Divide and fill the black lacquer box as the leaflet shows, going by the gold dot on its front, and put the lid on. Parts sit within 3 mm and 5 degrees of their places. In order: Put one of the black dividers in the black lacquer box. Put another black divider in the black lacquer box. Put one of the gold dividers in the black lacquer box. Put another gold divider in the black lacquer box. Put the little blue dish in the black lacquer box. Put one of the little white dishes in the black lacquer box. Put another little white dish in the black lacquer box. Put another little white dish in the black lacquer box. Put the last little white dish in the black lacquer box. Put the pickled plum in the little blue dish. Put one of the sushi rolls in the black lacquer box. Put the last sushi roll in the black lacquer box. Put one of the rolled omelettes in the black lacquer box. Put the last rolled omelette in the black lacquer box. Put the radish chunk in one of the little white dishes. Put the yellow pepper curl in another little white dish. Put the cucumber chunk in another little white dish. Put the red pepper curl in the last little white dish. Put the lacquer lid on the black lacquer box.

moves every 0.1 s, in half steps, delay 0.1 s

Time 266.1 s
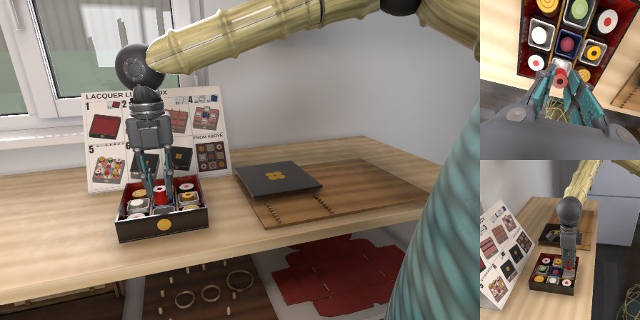C521 R456562379500600500597500525025e571472380

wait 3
R500520500
R500540500
R500548500e494522510
R500548500e495524512
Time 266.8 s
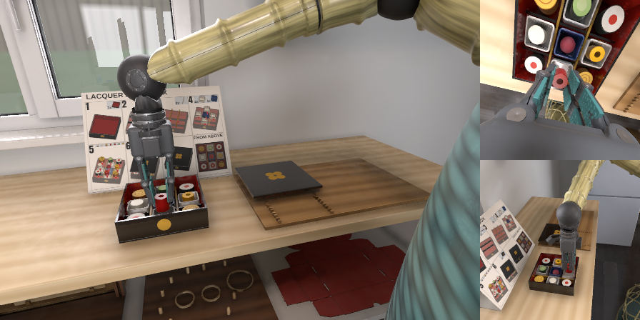C521 R456568379500600500597500525025e570473380

R502540499e495518507
R502526499e496510505
R500510500e499504503
R500502500500500500509
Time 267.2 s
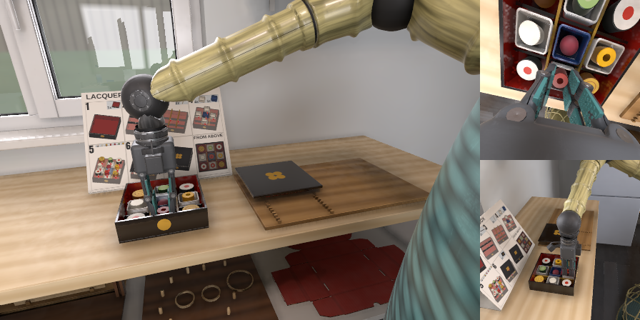C521 R456575379500600500597500525025e569478382

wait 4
R500500500
hold
hold
R500476500
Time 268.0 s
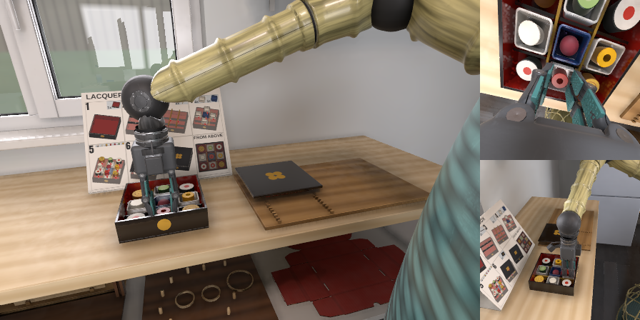C521 R456575379500600500597500525034e569478382

R500452500
R500448500e511478492
R501458497e509488495
R500478500500500500500
